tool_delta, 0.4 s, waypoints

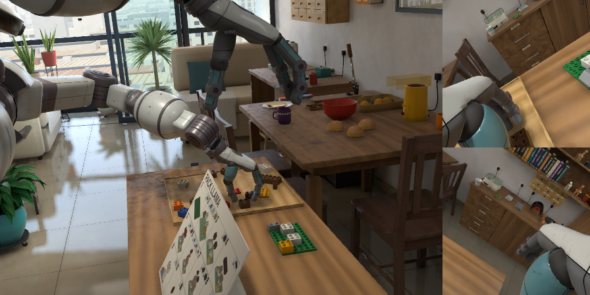R 39 175 827, 0 100 0, 98 0 21, 119, tips 21 -14 152, 30 130 154, 6 130 155. L 25 636 1485, -1 100 -1, -98 -1 -21, 41, tips 21 -28 153, 34 -88 154, 9 -89 154. Base. Camera 684, -2 30 95, 100 7 0

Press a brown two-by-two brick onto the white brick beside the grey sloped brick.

R500500500t500500500 L499499518500500500501t500500500i500500500m500499500 B500500500
